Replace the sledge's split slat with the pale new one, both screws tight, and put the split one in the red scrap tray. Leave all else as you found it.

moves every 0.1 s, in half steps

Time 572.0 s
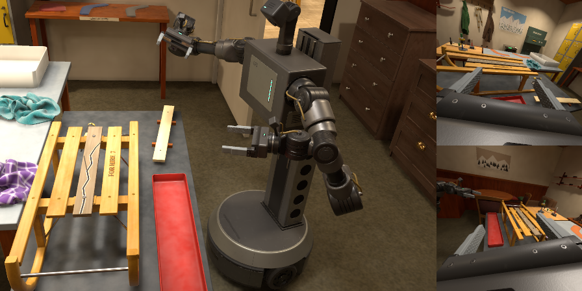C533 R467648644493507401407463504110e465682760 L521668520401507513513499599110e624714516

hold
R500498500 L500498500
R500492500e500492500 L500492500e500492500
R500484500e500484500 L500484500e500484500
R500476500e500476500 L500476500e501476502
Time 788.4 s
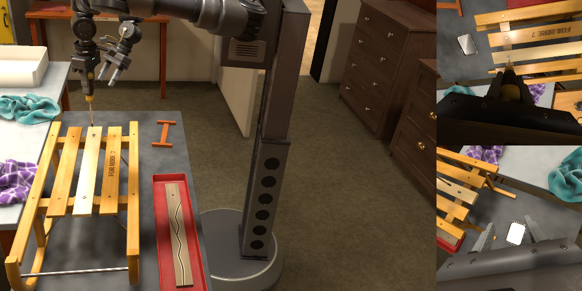C533 R403682628461582458427500568062e438600715 L406661566500600500486500401029e440568521

L500498504
hold
hold
hold
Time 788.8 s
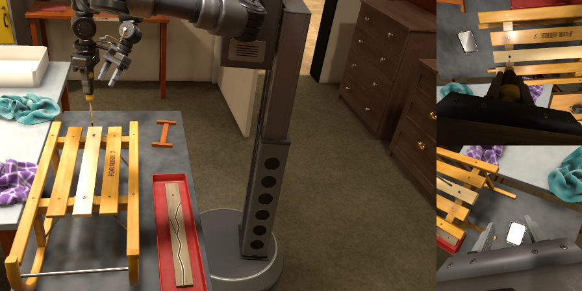C533 R403682628461582458427500568062e438600715 L406661567500600500489500401029e440569522

hold
hold
L503512497500488500500
L505526496500476500500
L505530496500480500500
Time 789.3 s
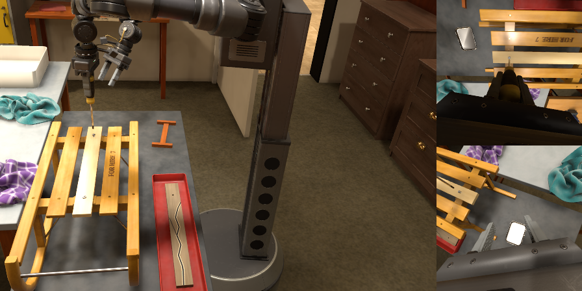C533 R403682628461582458427500568062e439600715 L407664566500600500499500400029e440571521

L502526499
L500520500
L501514502500502500500
L500510500500512500500
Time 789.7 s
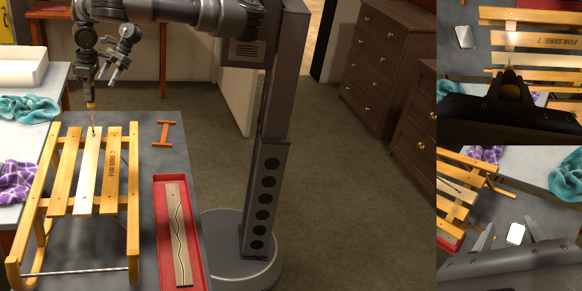C533 R403682628461582458427500568062e438600715 L407668566500600500500500400029e439574521

L502508499500526500500
L500506500500552500500
L500502500500576500500e500482509
L500502500500598500500
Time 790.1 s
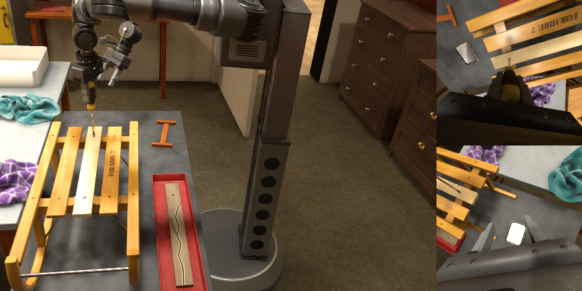C533 R403682628461582458427500568062e439600715 L407669566500600500458500409029e439573522

L501502502500612500500
L501502502498618501500e499478513
L501502502498620501500
L500502500500620500500
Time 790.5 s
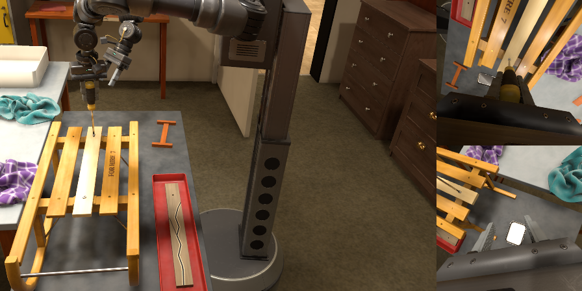C533 R403682628461582458427500568062e439600715 L407669567500600500404500471029e439569524

L500504500500610500500e501494502
L500504500500570500500
L500504500501528502500
hold
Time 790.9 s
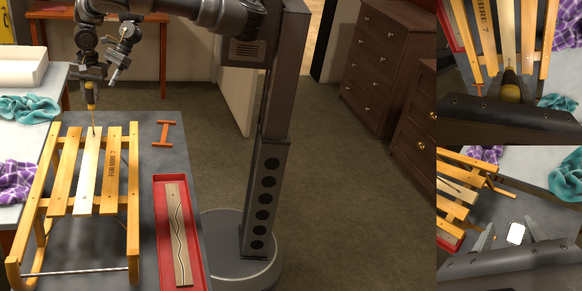C533 R403682628461582458427500568062e439600715 L407669566500600500401500512029e439568525

hold
L498504501500544500500e499506498
L500504500500588500500
L500504500500608500500e500500500
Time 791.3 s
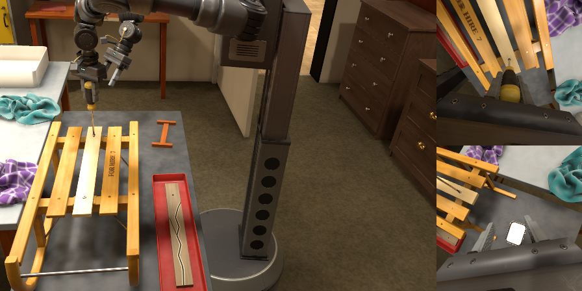C533 R403682628461582458427500568062e439600715 L407669566500600500414500550029e439567525

L500504500500608500500e500506496
L499504498500610500500
L499504498500610500500e501506493
L499504498500612500500
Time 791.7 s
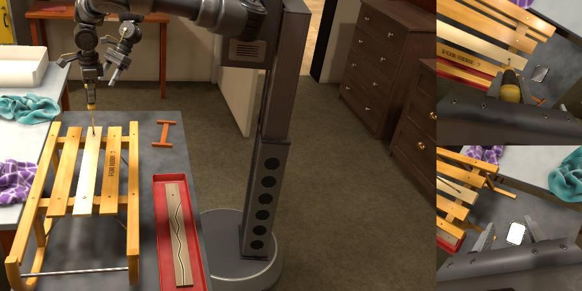C533 R403682628461582458427500568062e439600715 L407669566500600499475501597029e439568525

L499504498500612500500e500506496
L499504498500610500500
L499504498500610500500e500504496
L499504498500610500500
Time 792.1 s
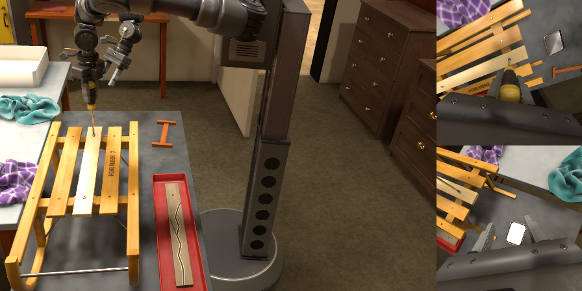C533 R403682628461582458427500568062e439600715 L407669566500600499551501586029e439567525

L499504498500610500500e500504496
L499504498500612500500
L499504498500610500500e500506496
L499504498500610500500e500506496
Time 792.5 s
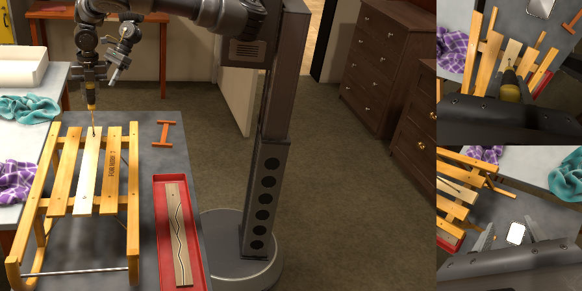C533 R403682628461582458427500568062e439600715 L407670566500600500597501523029e439567525

L497504499500604500500
L497504499500566500500
L500504500500526500500
L500504500
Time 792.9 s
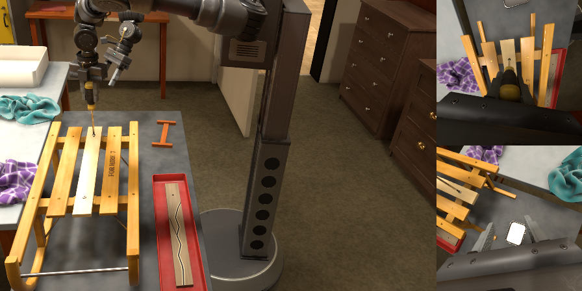C533 R403682628461582458427500568062e438600715 L407670566500600500599500483029e439566525

hold
L499504498500498500500
L500496500500494500500
L500488500500484500500
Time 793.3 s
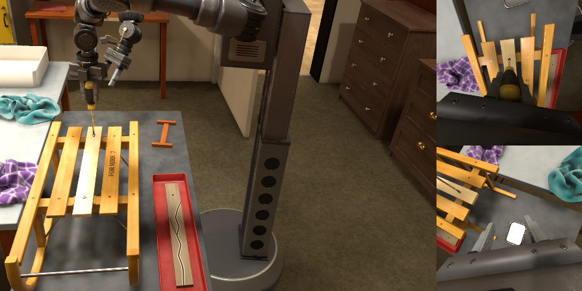C533 R403682628461582458427500568062e439600715 L407669566500600500599500486029e440566525

L500488500500446500500
L500494500500406500500
L502500499500384500500
L502500499501382502500
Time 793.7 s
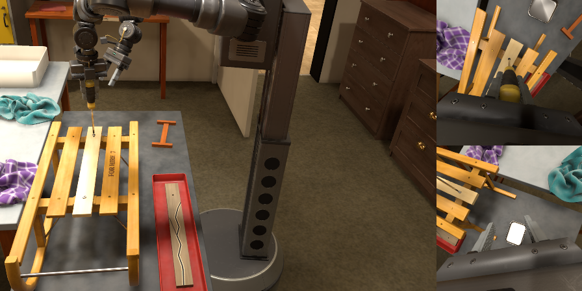C533 R403682628461582458427500568062e439600715 L407668566500600500587500549029e440569523

L500500500501380502500
L503500501500380500500
L501500502500380500500e498518496
L501500502500380500500
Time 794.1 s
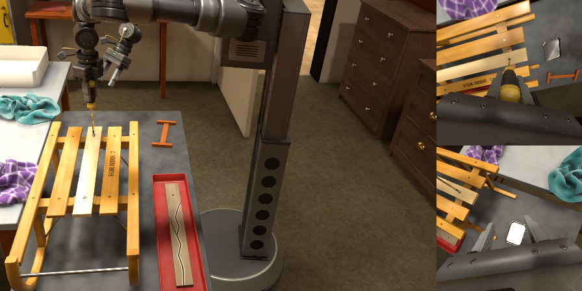C533 R403682628461582458427500568062e439600715 L407668566500600500520500598029e440574521

L501498502500380500500e499508498
L501500502500378500500e499502503
L501498502500380500500e500496500
L500500500500380500500e500500500
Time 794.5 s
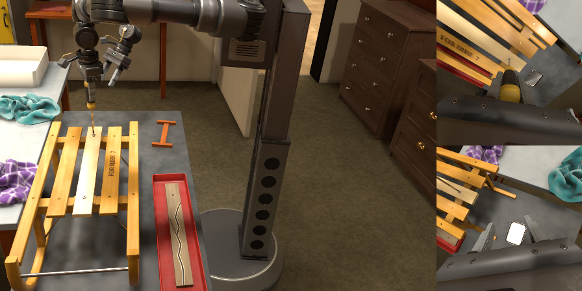C533 R403682628461582458427500568062e439600715 L407668566500600500438500579029e439575521

L500498500500378500500e500502500
L500500500500380500500e500494504
L498498501500380500500
L498500501500380500500e500498500
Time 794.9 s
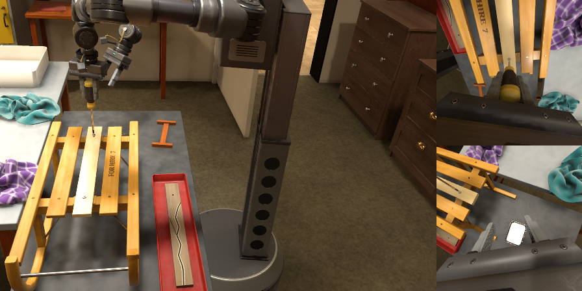C533 R403682628461582458427500568062e438600715 L407668566500600500400500504029e439575521

L500500500500380500500e500500500
L500498500501380502500e501496497
L500500500500380500500e500500500
L500500500500380500500
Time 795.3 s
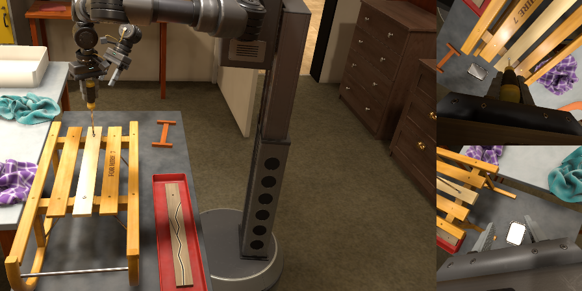C533 R403682628461582458427500568062e439600715 L407668566500600500432500427029e439575521

L500500500500378500500e500500500
L499500498500386500500
L499504498500428500500
L502512499500480500500
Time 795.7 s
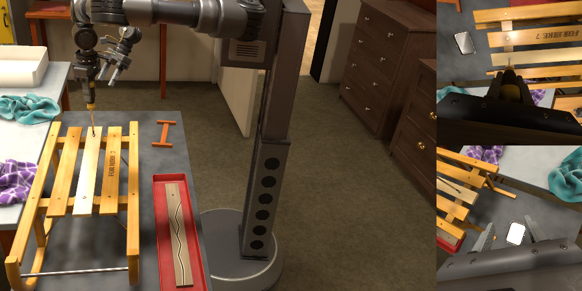C533 R403682628461582458427500568062e439600715 L407669566500600500489500401029e439577521

L502510499500544500500e500490504
L500506500500592500500e500478509
L501504502500616500500
L501504502500620500500
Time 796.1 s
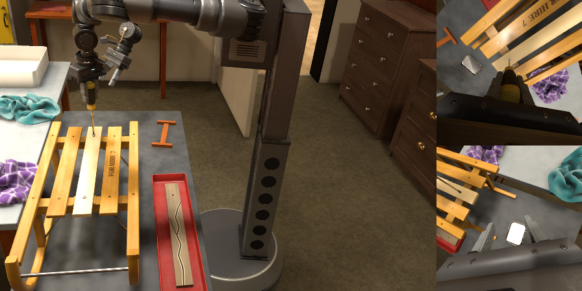C533 R403682628461582458427500568062e438600715 L407670566500600500432500426029e439574522

L501504502500622500500
L500504500500624500500
L500504500500622500500
L500504500500622500500
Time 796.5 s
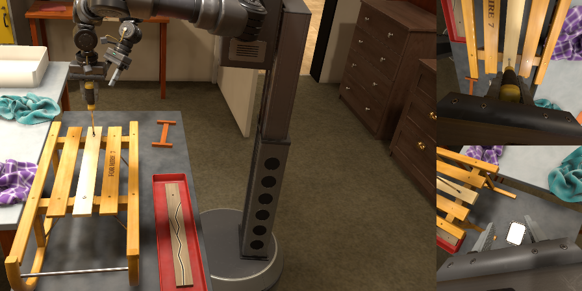C533 R403682628461582458427500568062e439600715 L407670566500600500400500504029e439570524

L501504502500622500500
L502504499500624500500e500492504
L502504499501622502500
L502504499500622500500e501500497
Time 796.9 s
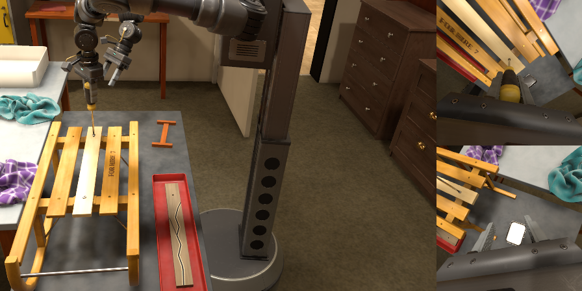C533 R403682628461582458427500568062e439600715 L407670566500600500439500579029e439567525

L500504500500622500500
L500504500500622500500e499506498
L499504498500624500500e499508494
L499504498500622500500e500506496
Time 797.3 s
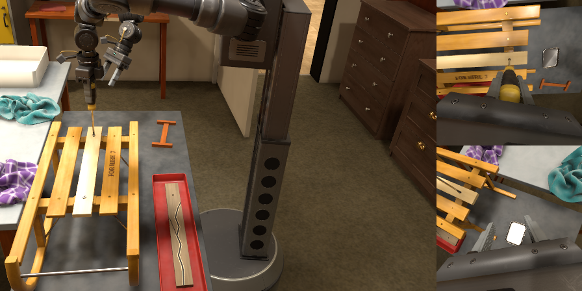C533 R403682628461582458427500568062e439600715 L407670566500600499521501598029e439568525

L499504498502622499500e500506496
L499504498500622500500e500506496
L499504498500622500500
L499504498500622500500e500500500
